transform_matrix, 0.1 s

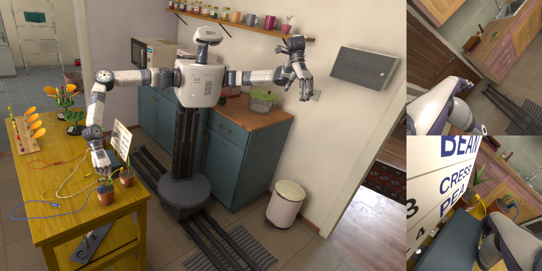R 446 -582 28, -1 3 -100, 95 32 0, 0, tips 17 41 104, 20 50 106, 6 44 65, -10 42 58, -22 41 52. L 639 248 533, 0 0 -100, -100 0 0, 96, tips 15 12 123, 21 -106 124, 4 -106 125, -13 -107 122, -28 -104 102. Base. Camera 1471 -528 857, -80 34 -49, 33 94 12
right matrix: -0.322 0.947 -0.010 0.446 0.946 0.323 0.027 -0.582 0.029 -0.001 -1.000 0.028; gripper: 0.000; thumb: 0.017 0.041 0.104; index: 0.020 0.050 0.106; middle: 0.006 0.044 0.065; ring: -0.010 0.042 0.058; little: -0.022 0.041 0.052
left matrix: 0.000 -1.000 0.000 0.639 -1.000 0.000 0.000 0.248 0.000 0.000 -1.000 0.533; gripper: 0.096; thumb: 0.015 0.012 0.123; index: 0.021 -0.106 0.124; middle: 0.004 -0.106 0.125; ring: -0.013 -0.107 0.122; little: -0.028 -0.104 0.102
base: 0.000 0.000 0.000

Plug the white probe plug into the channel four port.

right matrix: -0.372 0.928 -0.012 0.450 0.928 0.372 0.026 -0.593 0.029 -0.001 -1.000 0.025; gripper: 0.009; thumb: 0.018 0.029 0.106; index: 0.018 0.065 0.107; middle: 0.006 0.043 0.074; ring: -0.010 0.040 0.065; little: -0.021 0.040 0.057
